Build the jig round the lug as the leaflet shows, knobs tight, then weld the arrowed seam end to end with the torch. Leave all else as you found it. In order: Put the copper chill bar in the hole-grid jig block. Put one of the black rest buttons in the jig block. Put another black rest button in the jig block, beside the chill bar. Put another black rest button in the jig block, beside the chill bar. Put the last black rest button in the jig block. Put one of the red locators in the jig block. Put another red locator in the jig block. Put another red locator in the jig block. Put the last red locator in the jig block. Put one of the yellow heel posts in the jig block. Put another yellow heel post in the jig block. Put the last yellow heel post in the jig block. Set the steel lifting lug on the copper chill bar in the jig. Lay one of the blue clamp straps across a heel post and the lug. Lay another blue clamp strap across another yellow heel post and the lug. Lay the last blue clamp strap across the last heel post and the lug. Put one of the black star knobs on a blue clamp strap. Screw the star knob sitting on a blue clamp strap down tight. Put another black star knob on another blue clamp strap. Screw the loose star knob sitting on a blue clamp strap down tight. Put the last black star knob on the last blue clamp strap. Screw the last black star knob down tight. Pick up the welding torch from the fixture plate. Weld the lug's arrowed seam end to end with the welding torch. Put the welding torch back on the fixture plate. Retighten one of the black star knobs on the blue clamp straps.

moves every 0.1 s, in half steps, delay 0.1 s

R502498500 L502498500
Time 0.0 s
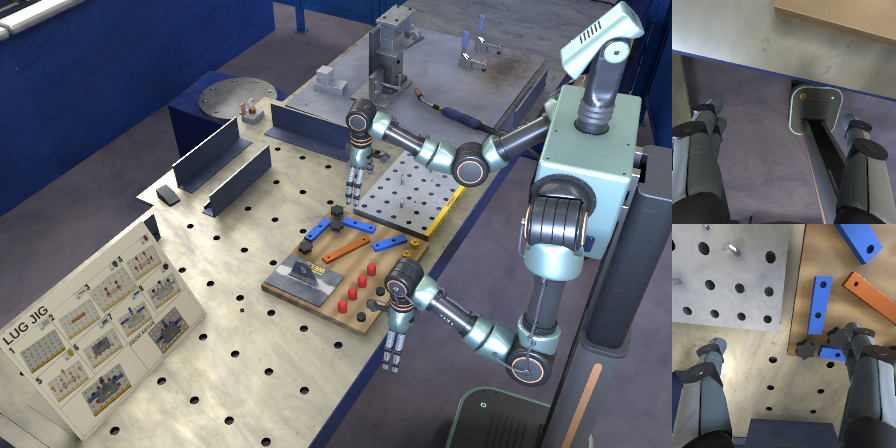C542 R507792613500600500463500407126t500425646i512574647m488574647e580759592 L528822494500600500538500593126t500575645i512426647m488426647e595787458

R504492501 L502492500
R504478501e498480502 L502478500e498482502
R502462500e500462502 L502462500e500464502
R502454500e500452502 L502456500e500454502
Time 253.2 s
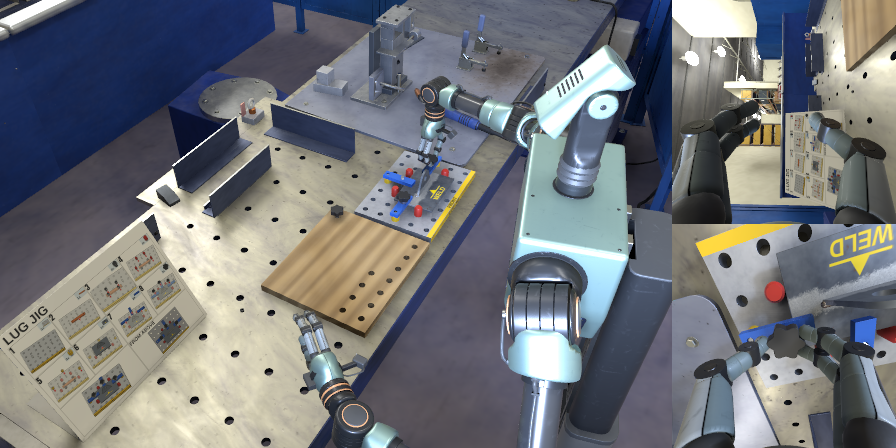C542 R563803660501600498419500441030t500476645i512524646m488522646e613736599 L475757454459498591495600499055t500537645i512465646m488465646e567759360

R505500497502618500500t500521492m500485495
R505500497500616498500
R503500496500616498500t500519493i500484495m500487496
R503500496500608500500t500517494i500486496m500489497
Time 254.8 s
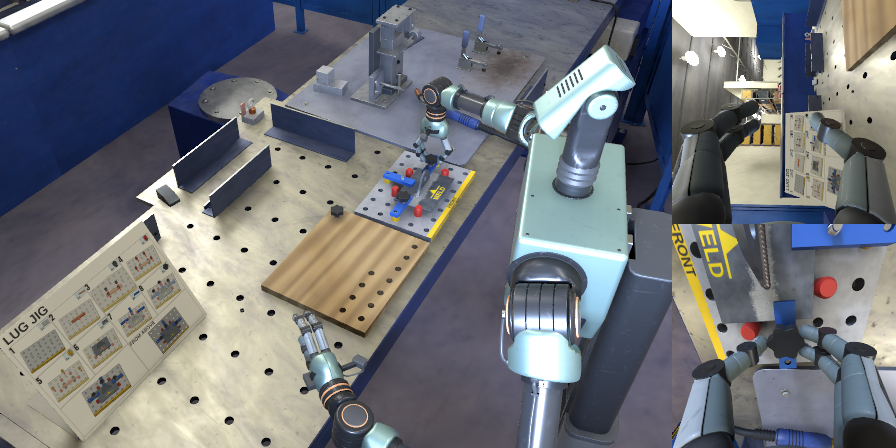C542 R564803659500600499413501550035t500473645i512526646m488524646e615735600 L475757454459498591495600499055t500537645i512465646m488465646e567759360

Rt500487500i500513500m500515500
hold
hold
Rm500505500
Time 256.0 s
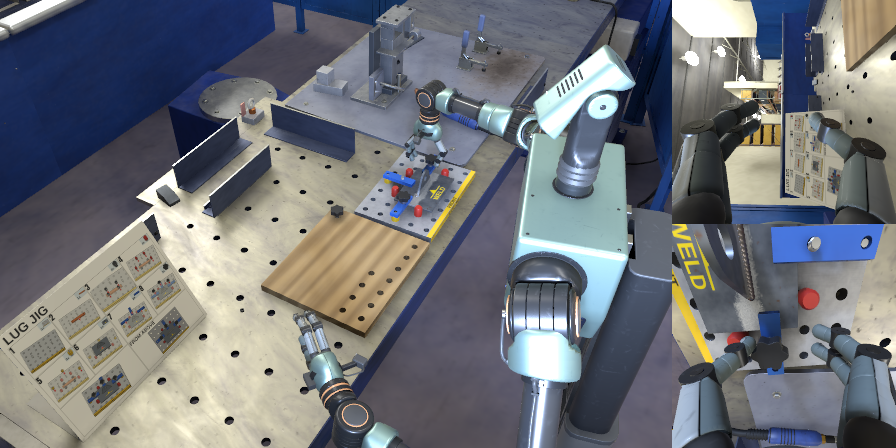C542 R556804659499600504413497550065t500457645i512539646m488539646e610738598 L475757454459498591495600499055t500537645i512465646m488465646e567759360

R462498509
R469498522t500506500
R481498535t500509500
R498498542t500510500
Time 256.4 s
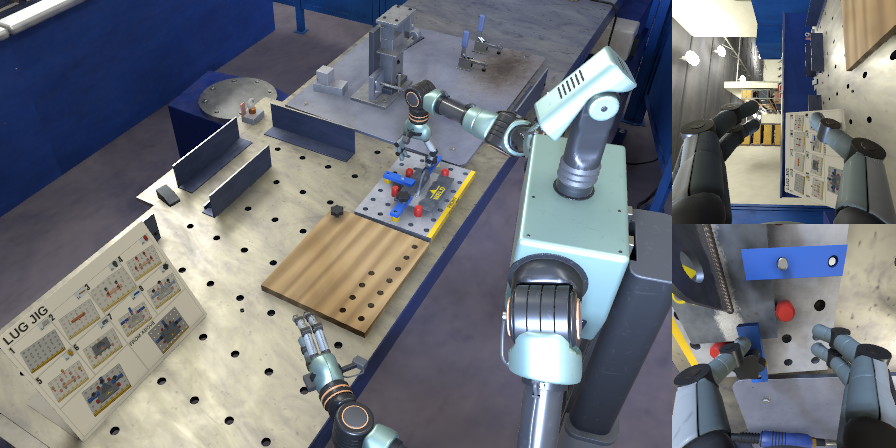C542 R548804660498600503414497551067t500455645i512539646m488539646e598739597 L474757453459498591495600500055t500537645i512465646m488465646e567759360

R515498548t500510500
R530500543t500505500
R536500532t500499500
R541498518t500496500
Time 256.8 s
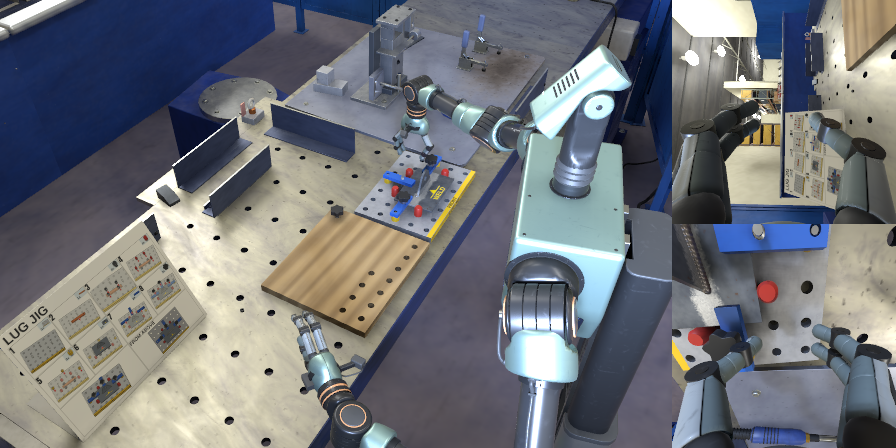C542 R551804669498600504414496550053t500468645i512539646m488539646e593735598 L475757454459498591495600499055t500537645i512465646m488465646e567759360

R542498506t500493501
R539498489t500491501
R536500475t500490501
R524500464t500489501
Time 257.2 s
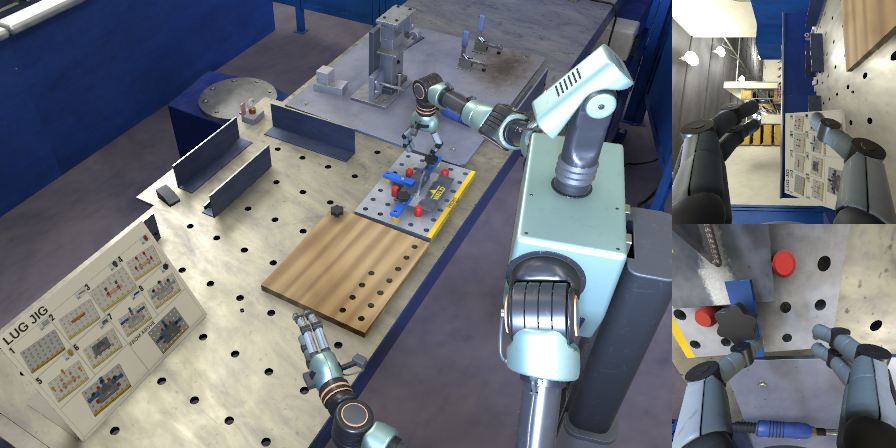C542 R558804669499600505413496550056t500465645i512539646m488539646e602736599 L475757455459498591495600499055t500537645i512465646m488465646e567759360

R511500457t500490500
R495498454t500492500
R484498460
R474496468t500501500
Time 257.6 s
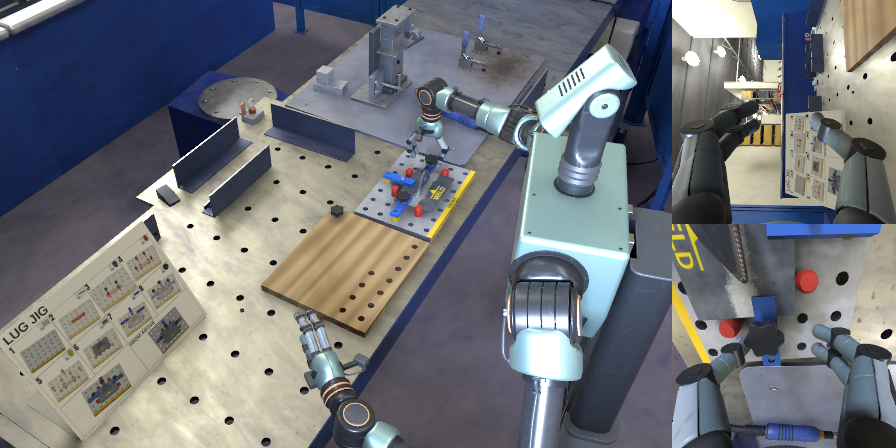C542 R559804661499600505413496549068t500453646i512539646m488539646e611738598 L475757454459498591495600499055t500537645i512465646m488465646e567759360

R470498478
R467498491t500506500
R466498505t500507500
R473498521t500509500
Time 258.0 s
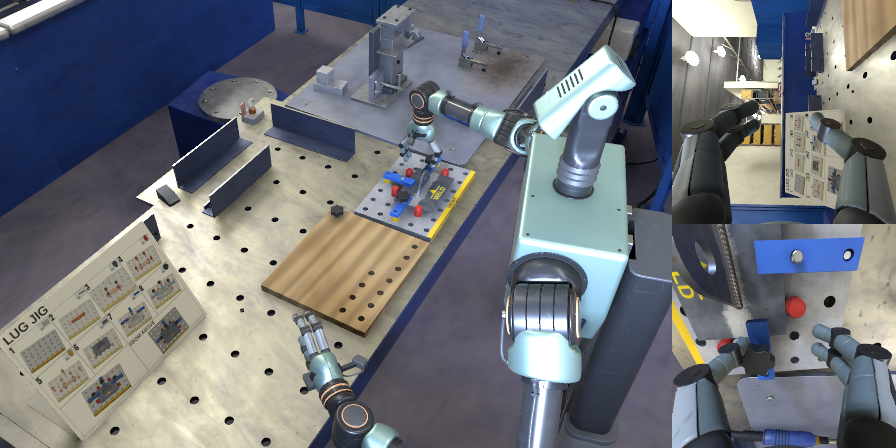C542 R552804659499600504413497550070t500452645i512539646m488539646e605740597 L475757454459498591495600500055t500537645i512465646m488465646e567759360

R484498531t500510500
R498498540t500511500
R513498546t500509499
R529502540
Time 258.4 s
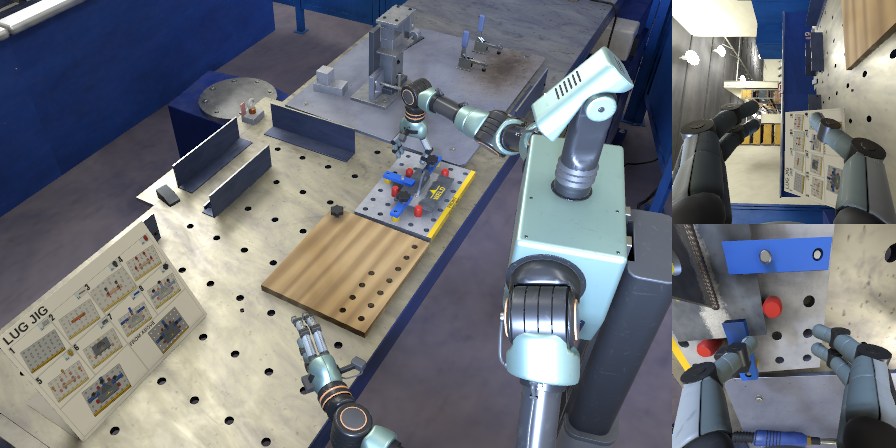C542 R548804665498600504414496551056t500465645i512539646m488539646e594737597 L474757453459498591495600500055t500537645i512465646m488465646e567759360

R535502529t500499500
R541500518t500495501
R544498505t500493501
R543498490t500490501
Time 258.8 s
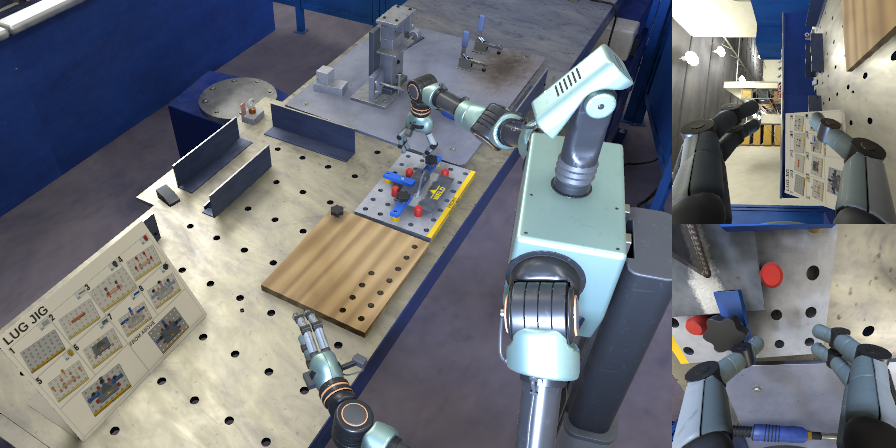C542 R555804670498600505413496550053t500469644i512539646m488539646e596735599 L475757454459498591495600499055t500537645i512465646m488465646e567759360

R536500475t500489501
R524500464t500488501
R509500457t500489501
R495498456t500492501
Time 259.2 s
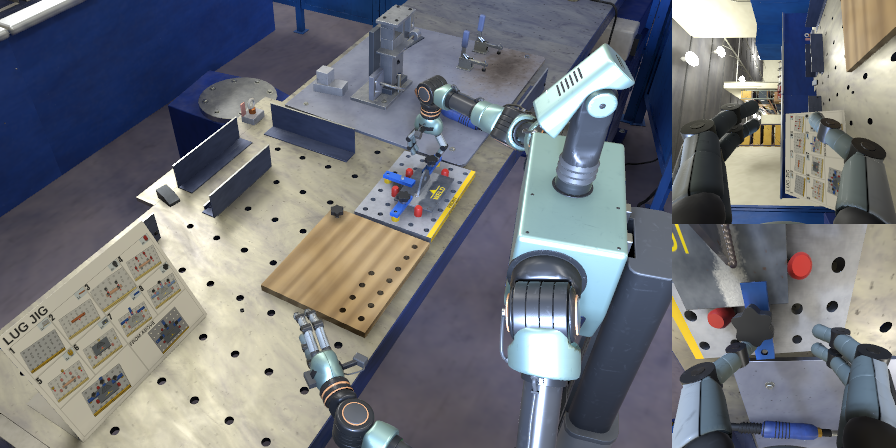C542 R560804665499600505413497549064t500457645i512539646m488539646e608737599 L475757455459498591495600499055t500537645i512465646m488465646e567759360

R484498460
R475498471t500501500
R472498478t500504500
R467498491t500506500
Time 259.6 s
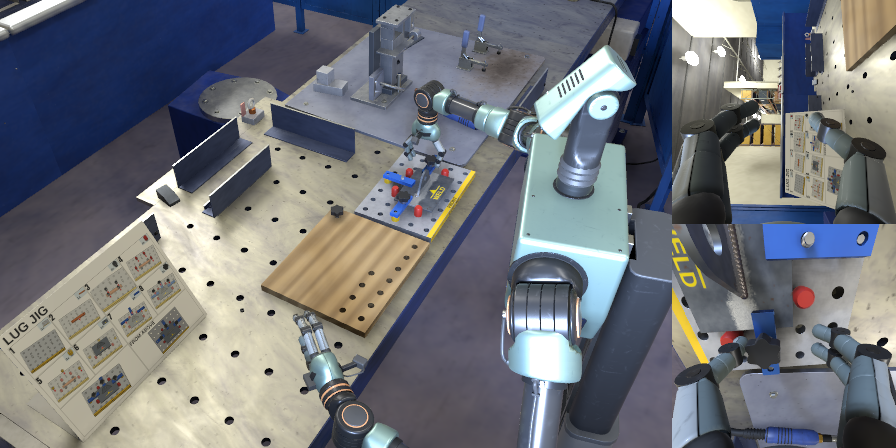C542 R555804659499600505413497550070t500452646i512539646m488539646e609739598 L475757454459498591495600499055t500537645i512465646m488465646e567759360

R467498504t500508500
R472498519t500510499
R483498533t500511499
R498498540t500511499
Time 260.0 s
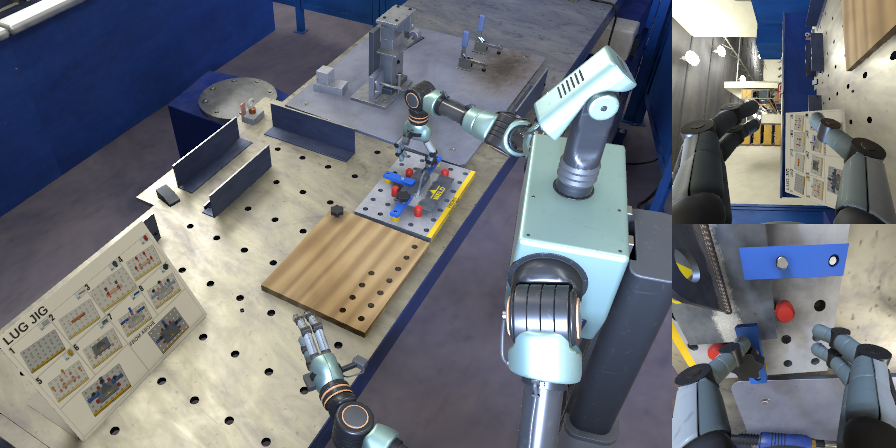C542 R548804661498600504414497551065t500457645i512539646m488539646e598740596 L475757453459498591495600500055t500537645i512465646m488465646e567759360

R514498544t500509499
R527500538t500503500
R535500529t500499501
R543500519t500495501
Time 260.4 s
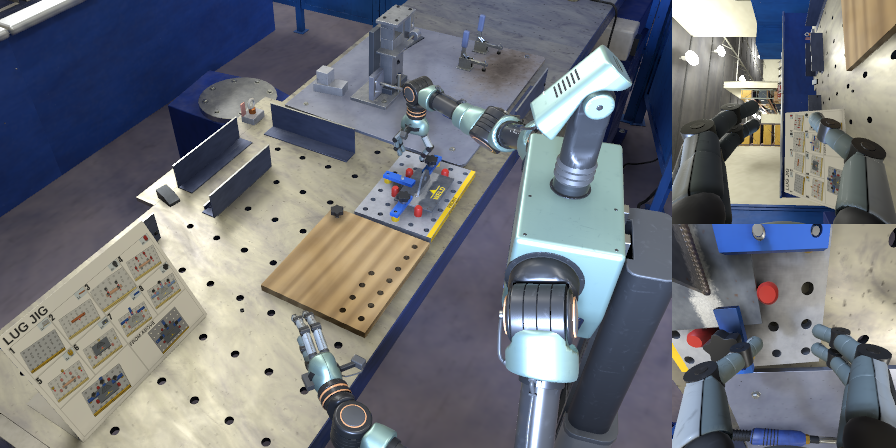C542 R551804668498600504414496550053t500469644i512539646m488539646e593735598 L475757454459498591495600499055t500537645i512465646m488465646e567759360

R545500507t500492501
R542500492t500490501
R537500477t500488501
R526500462t500487501
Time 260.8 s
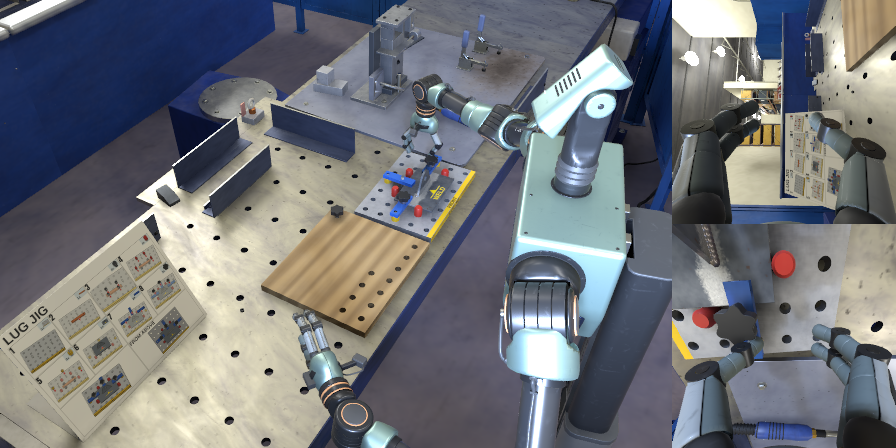C542 R558804669499600505413496550056t500466645i512539646m488539646e602736599 L475757455459498591495600499055t500537645i512465646m488465646e567759360

R511498455t500488501
R495498454t500491501
R483498462
R475498471t500501500
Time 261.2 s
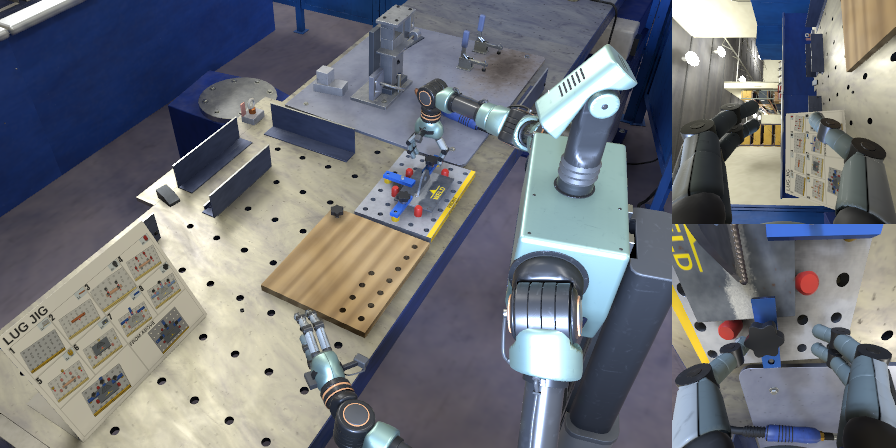C542 R558804661499600505413496549069t500452646i512539646m488539646e610738598 L475757454459498591495600499055t500537645i512465646m488465646e567759360

R471500480t500504500
R469500492t500506500
R468498506t500508500
R474498519t500509500
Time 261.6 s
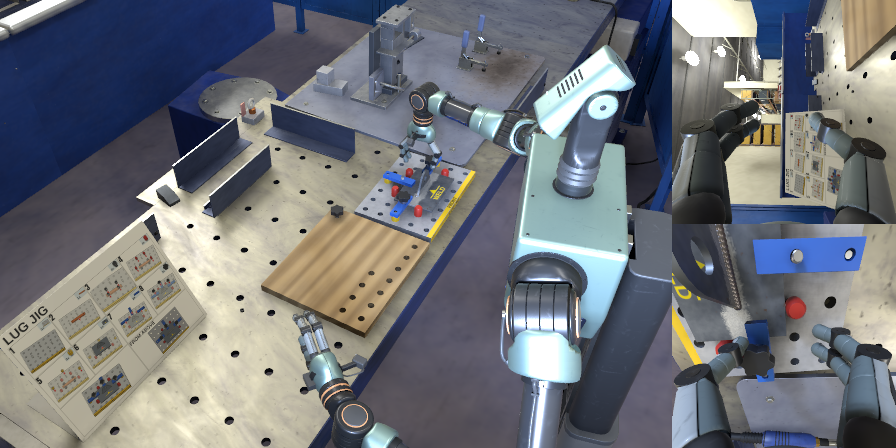C542 R552805659499600504413497550070t500452646i512539646m488539646e604740597 L475757454459498591495600500055t500537645i512465646m488465646e567759360

R483498533t500511499
R498498540t500512499
R513498546t500511499
R528500542t500506500
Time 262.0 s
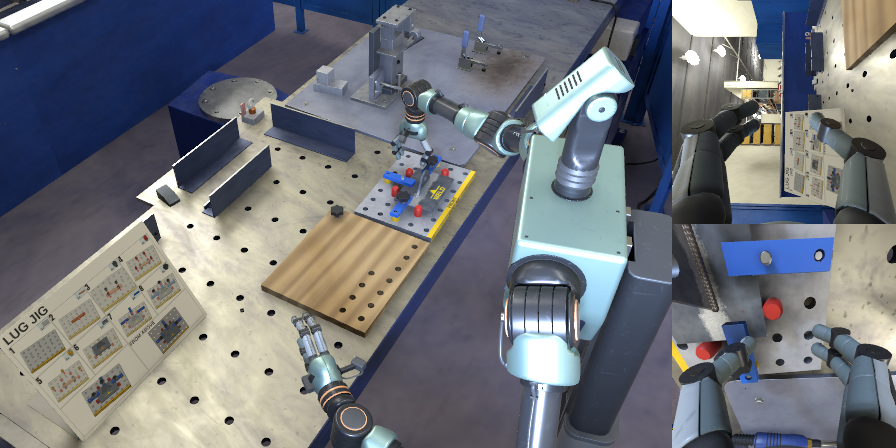C542 R548805664498600504414496551057t500465645i512539646m488539646e594738597 L474757453459498591495600500055t500537645i512465646m488465646e567759360

R536500536t500501500
R536500532t500496501
R535500527t500492501
R539498510t500490501
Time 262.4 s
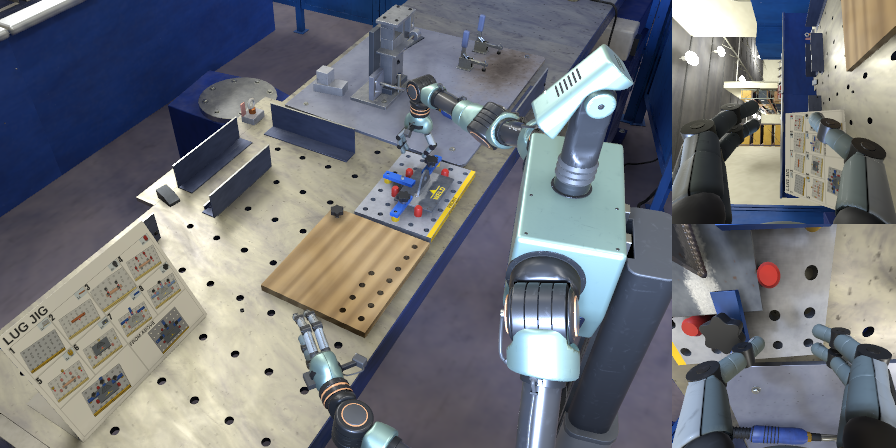C542 R554805672498600504414497550056t500466645i512539646m488539646e590732599 L475757454459498591495600499055t500537645i512465646m488465646e567759360

R542496492
R544498474
R536496460
R525496448
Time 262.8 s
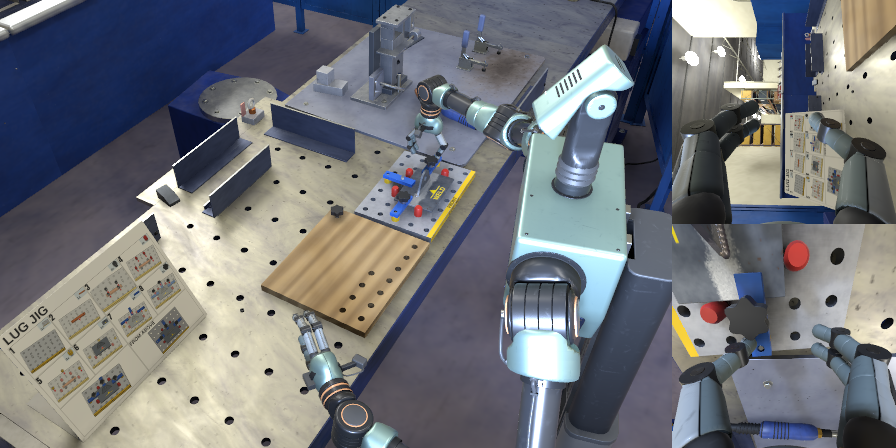C542 R562805667499600505413497550061t500460645i512539646m488539646e607737599 L475757454459498591495600499055t500537645i512465646m488465646e567759360

R514494442
R507496456
hold
hold
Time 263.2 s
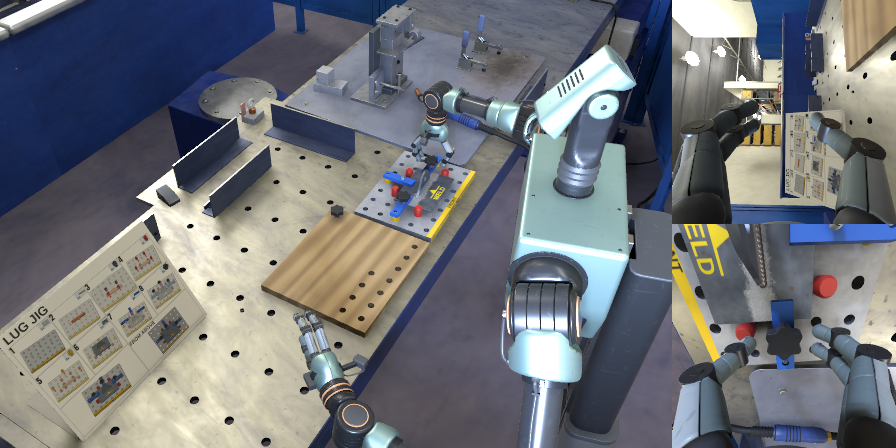C542 R563805659499600505413497550061t500460645i512539646m488539646e618735599 L475757454459498591495600500055t500537645i512465646m488465646e567759360

hold
R502498498
hold
R503496496500496500500t500503500i500497500m500497500
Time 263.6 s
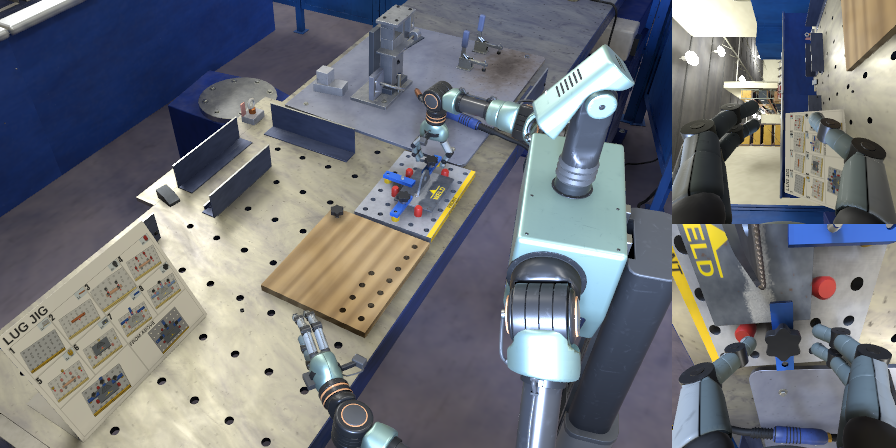C542 R563805659499600505413497550061t500460645i512539646m488539646e618734599 L475757454459498591495600499055t500537645i512465646m488465646e567759360

R502496498498466498500t500505500i500495500m500495500
R502496498499432496500
R500496498497414495500i500498500m500498500
R500496498496408497500t500510498i500492499m500492499
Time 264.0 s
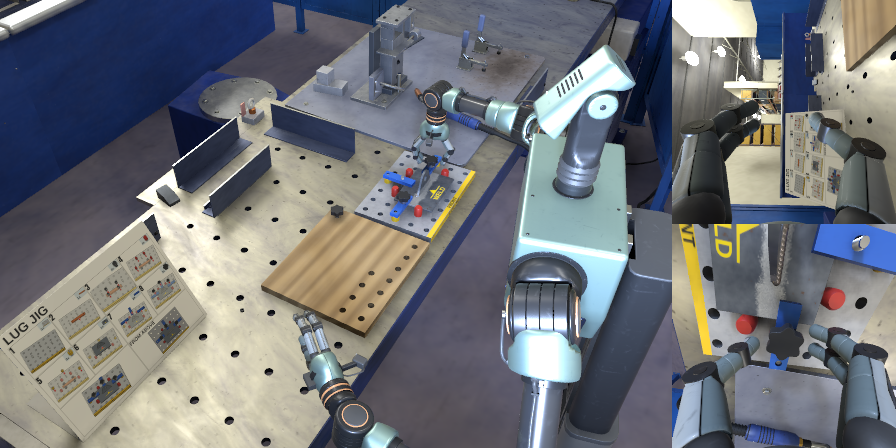C542 R563804659500600503401499512053t500465645i512535646m488535646e617735599 L475757454459498591495600499055t500537645i512465646m488465646e567759360

R502496498496406497500t500503500i500498500m500498500
R502496498496412497500t500509498i500493499m500493499
R502496498498440498500t500496501i500502501m500502501
hold
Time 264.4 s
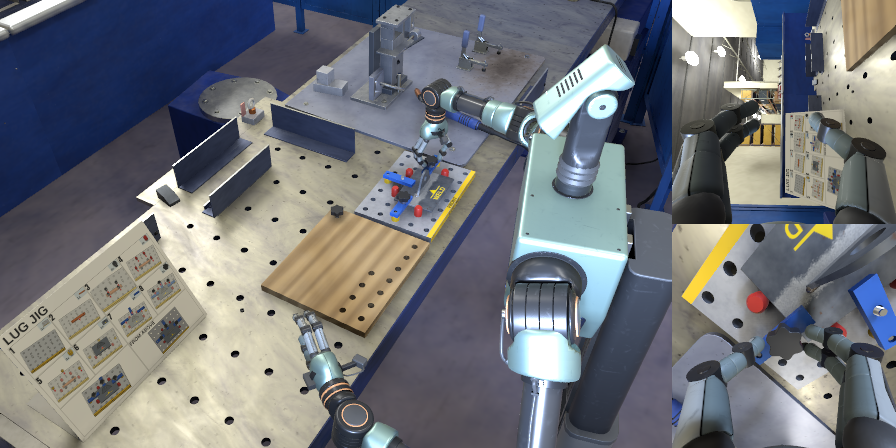C542 R563804659500600500411500455041t500471644i512530646m488530646e614736599 L475757454459498591495600499055t500537645i512465646m488465646e567759360

R503498496500496500500
hold
hold
Rt500503500i500497500m500496500
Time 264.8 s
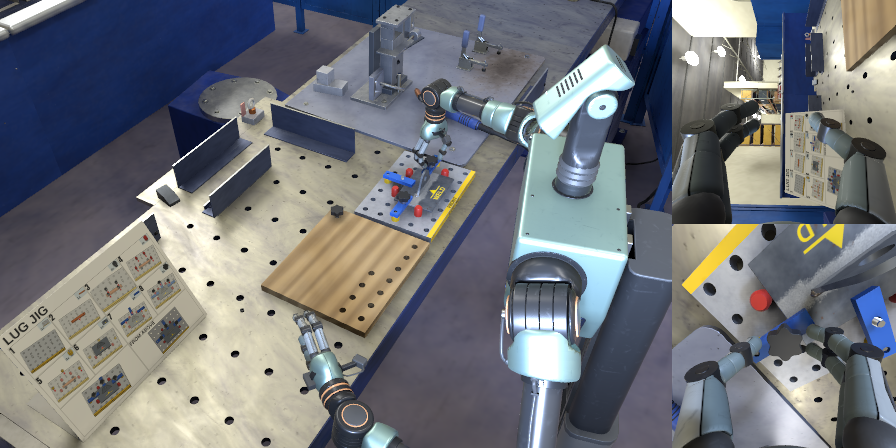C542 R563804659500600500412500453049t500466645i512532647m488533647e615736599 L475757454459498591495600499055t500537645i512465646m488465646e567759360

Rt500512500i500488500m500488500
Rm500488500
Rt500503500i500498500m500498500
Rt500507498i500494498m500493498
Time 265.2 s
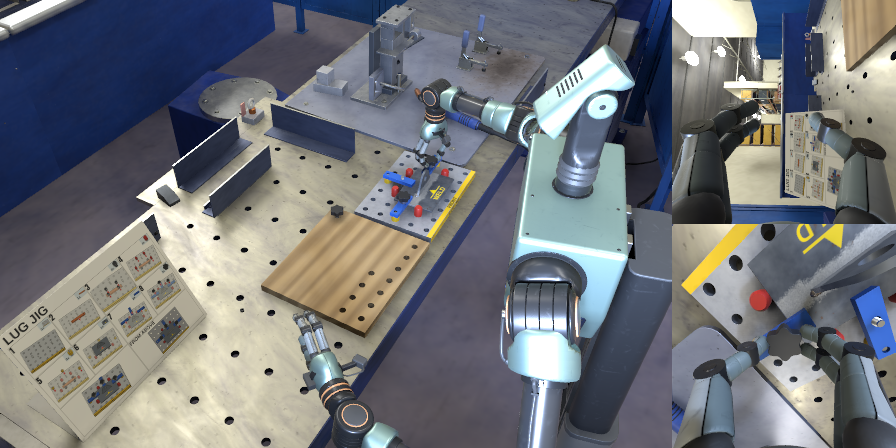C542 R563804659500600500411500454034t500474646i512525647m488525647e614736599 L475757454459498591495600499055t500537645i512465646m488465646e567759360

Rt500517493i500487495m500486495
R502498498500504500500t500525489i500480493m500479492
R502496498500542500500m500480493
R502496498502586500500t500524490i500480494m500478493
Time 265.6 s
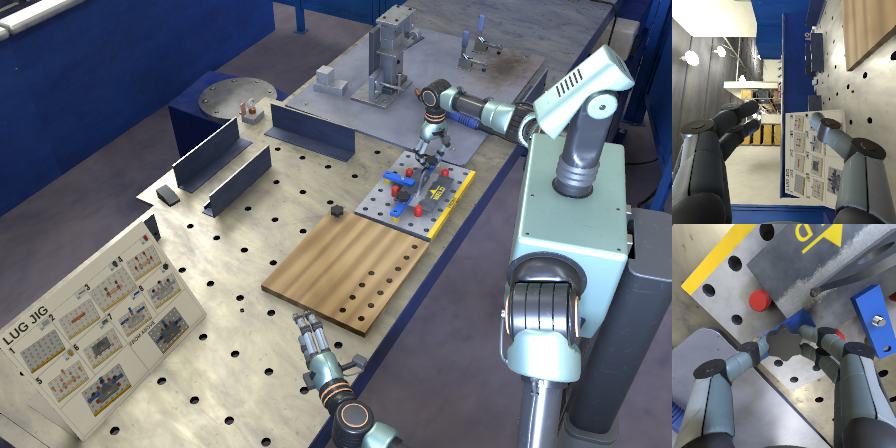C542 R563804659500600499407500464030t500477644i512524646m488524646e614736599 L475757454459498591495600499055t500537645i512465646m488465646e567759360

R502496498502608500500
R502496498500614500500
R502496498500604500500t500524490
R502496498500588500500
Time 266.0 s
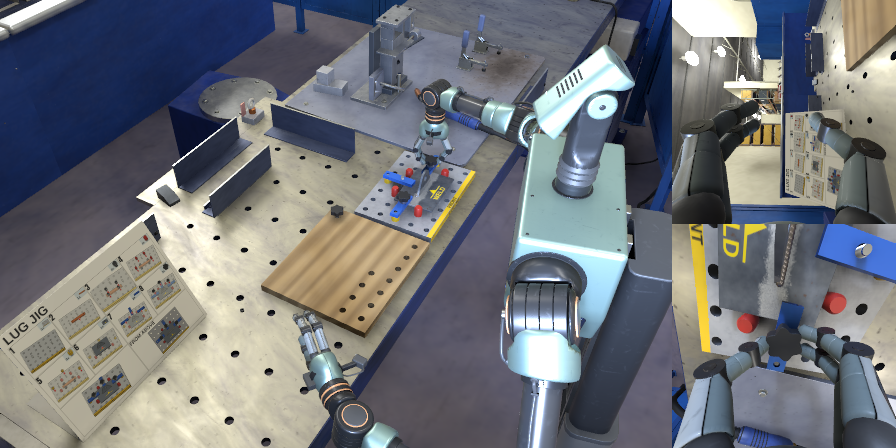C542 R563804659500600500408500539030t500476644i512523646m488524646e614736599 L475757454459498591495600499055t500537645i512465646m488465646e567759360

R502496498500580500500
R502496498500580500500
R502496498500578500500
R501496496500578500500m500483494
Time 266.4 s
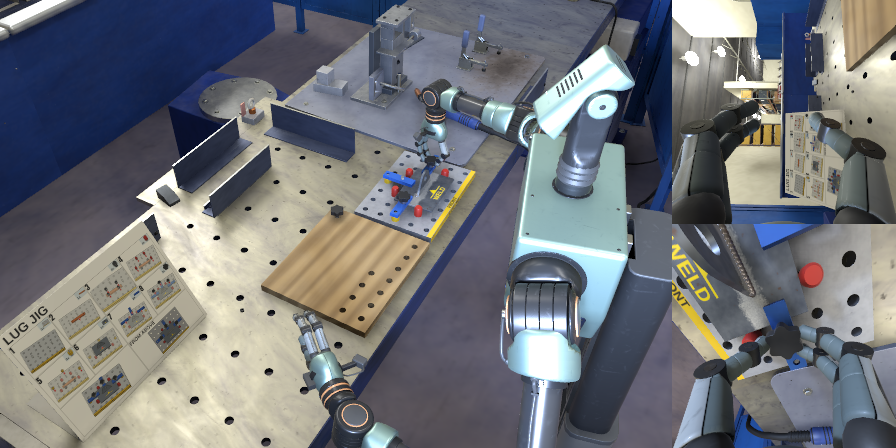C542 R564805659500600500443500582027t500477644i512523646m488520646e615736599 L475757454459498591495600499055t500537645i512465646m488465646e567759360

R499496496500578500500
R497496495502578500500
R496496497502562500500
R496496497500542502500i500481493m500487495
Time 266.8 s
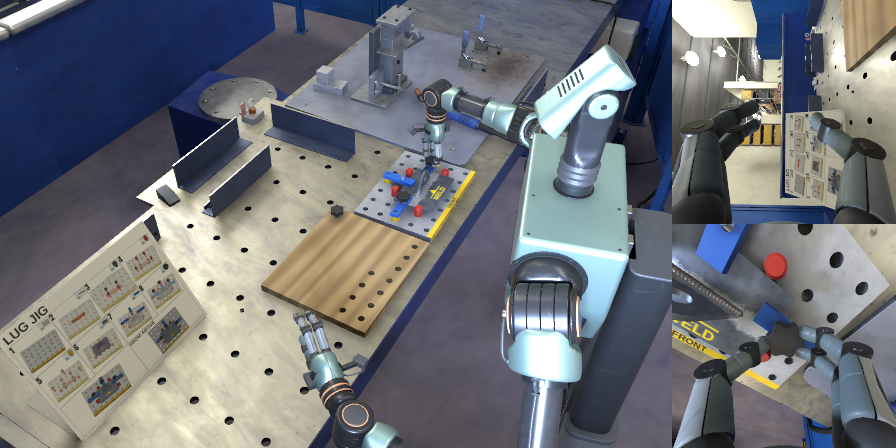C542 R564805659501600500489500599026t500477644i512523646m488518645e615736599 L475757454459498591495600499055t500537645i512465646m488465646e567759360

R494496499500532502500
R494496499500530500500
R500498498500500500500
hold
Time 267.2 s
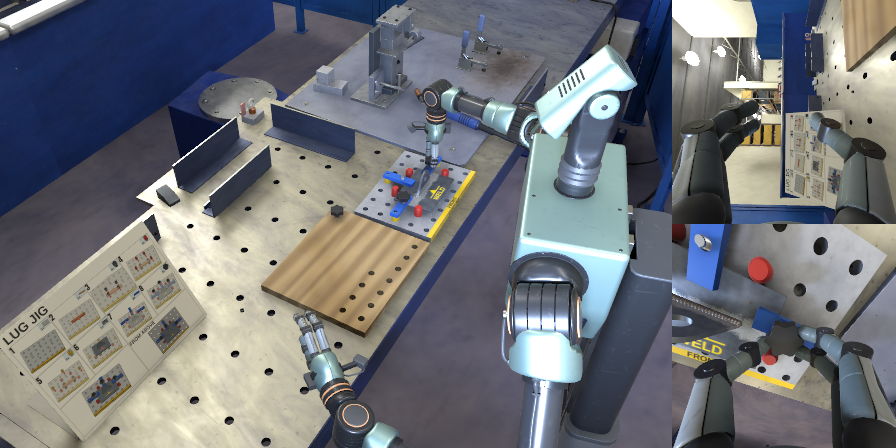C542 R564805659501600500501500600026t500477644i512523646m488518645e615736599 L475757454459498591495600500055t500537645i512465646m488465646e567759360

hold
hold
hold
Rm500489496
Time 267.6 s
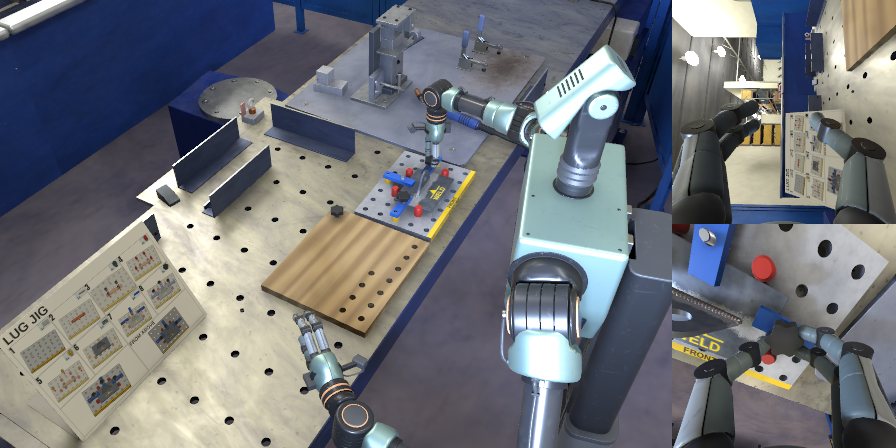C542 R564805659501600500499500600026t500477644i512523646m488517645e615736599 L475757454459498591495600499055t500537645i512465646m488465646e567759360

Rt500511496i500490497m500495498
R498496498t500499500i500500501m500501500
Rt500498500i500502500m500502500
Rt500497500i500503500m500503500
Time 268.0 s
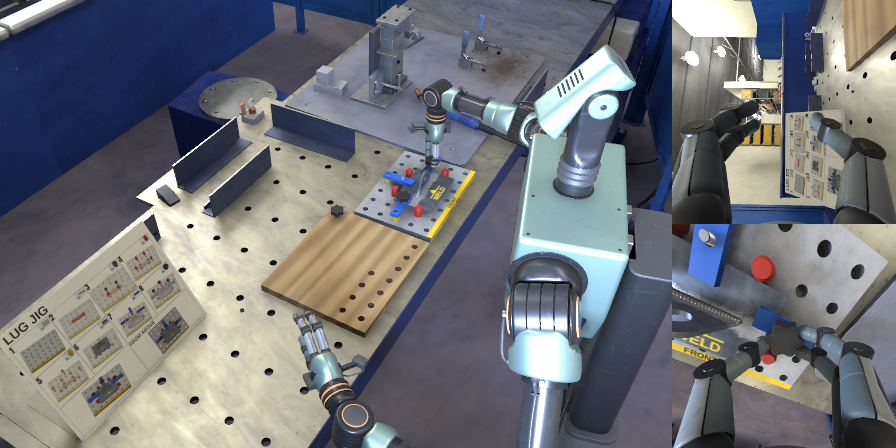C542 R564804659501600500499500600030t500475645i512524647m488519645e615735599 L475757454459498591495600499055t500537645i512465646m488465646e567759360

Rt500497500i500504500m500504500
Rt500492500i500509500m500513501
Rt500489501m500514501
R502498498t500493501m500511501
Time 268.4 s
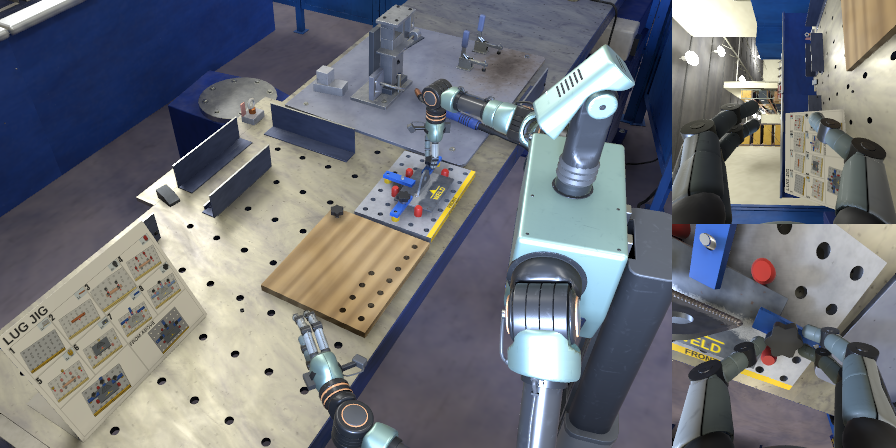C542 R564804659501600500499500600045t500468645i512531646m488529646e615735599 L475757454459498591495600499055t500537645i512465646m488465646e567759360

hold
hold
Rt500501500
hold
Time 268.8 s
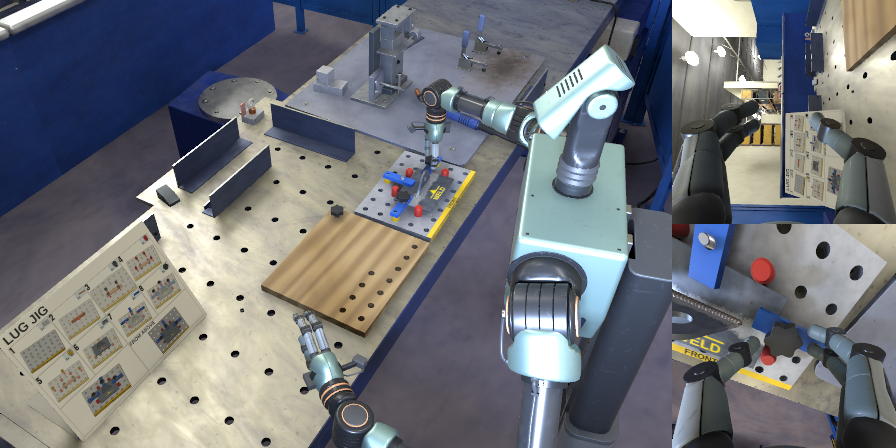C542 R564804659501600500499500600052t500464646i512534646m488534646e615736599 L475757454459498591495600499055t500537645i512465646m488465646e567759360

R501496496
hold
R502484498
R502464498
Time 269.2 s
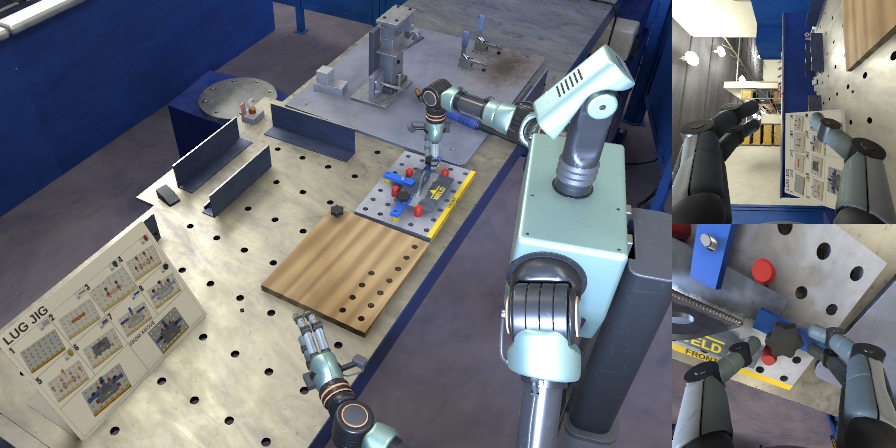C542 R564804659501600500499500600052t500465646i512534646m488534646e615735600 L475757454459498591495600499055t500537645i512465646m488465646e567759360

R485452485500492500500
R454452464500480500500
R425466446500470500500
R405484434500462500500
